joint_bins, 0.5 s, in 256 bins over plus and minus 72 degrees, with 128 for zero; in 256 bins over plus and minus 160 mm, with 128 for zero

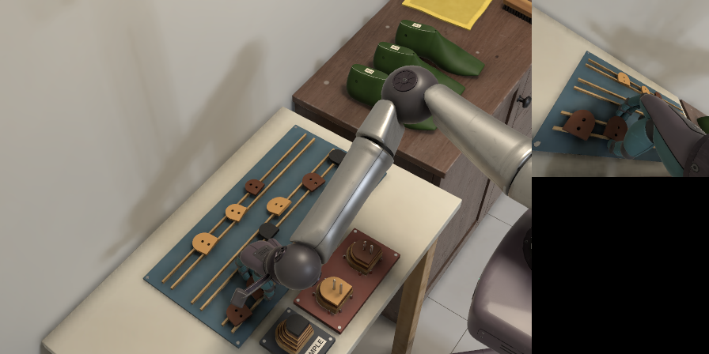R joints 14 93 68 101 45 -84 -64, 519 226 17, 2 -1 -100, 96 -29 2, 46, tips 15 16 125, 24 77 125, 6 77 125, -10 41 66, -21 39 60. Torso joints 758. Base. Camera 29 710 1211, 42 -46 -78, -79 -61 -6

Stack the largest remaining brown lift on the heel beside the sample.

129 126 130 130 130 126 127 72 129 141 126 127 122 127 128 123 127 128 128 126 128 128 126 127 128 128 128
